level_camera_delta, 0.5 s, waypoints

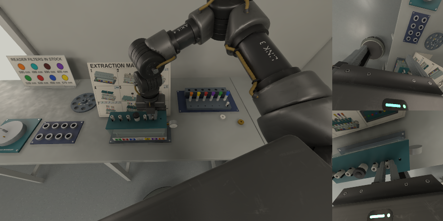R -60 471 335, 0 100 1, 100 0 2, 13. L -525 241 118, 1 100 0, 3 0 100, 110. Base. Head -21 52. Camera 621, 0 79 62, 100 0 0

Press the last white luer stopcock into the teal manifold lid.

R501481500500500500515 L500500500 B500500500 E500500
